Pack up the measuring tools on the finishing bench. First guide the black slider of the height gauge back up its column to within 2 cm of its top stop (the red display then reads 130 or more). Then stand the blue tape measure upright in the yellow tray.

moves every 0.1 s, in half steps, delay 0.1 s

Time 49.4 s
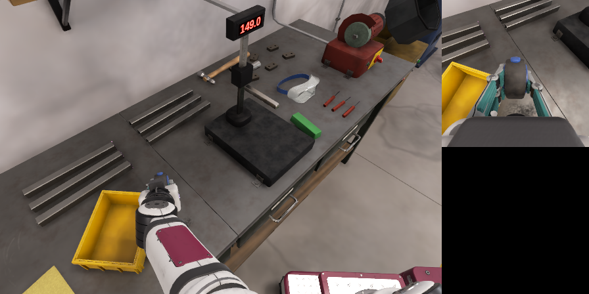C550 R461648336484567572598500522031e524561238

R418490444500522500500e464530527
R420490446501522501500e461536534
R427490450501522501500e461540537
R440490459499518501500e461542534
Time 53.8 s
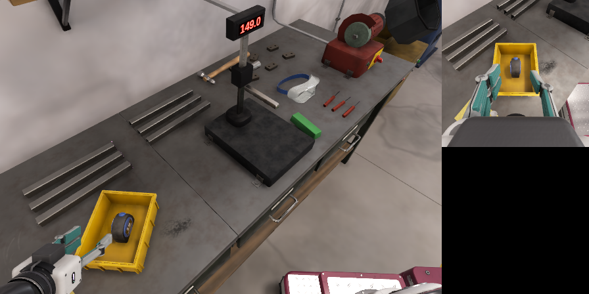C550 R433635297506568573600500492057e514569245

hold
hold
hold
hold
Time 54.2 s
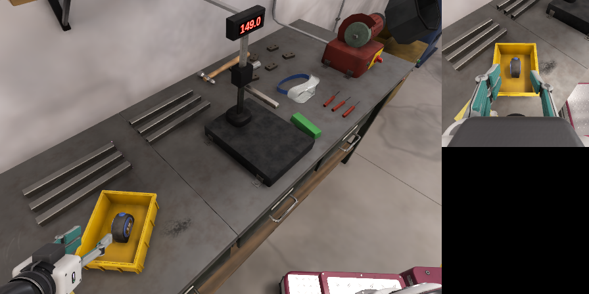C550 R433635297506568573600500492058e514570245

hold
hold
hold
hold
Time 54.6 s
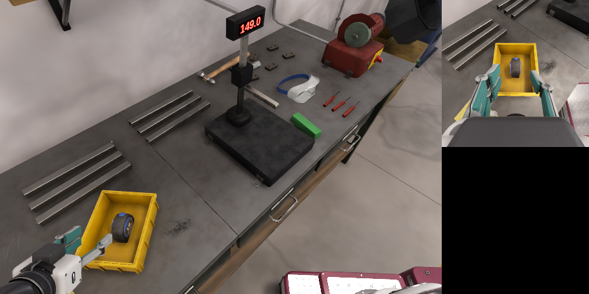C550 R433635297506568573600500492058e514570245

done
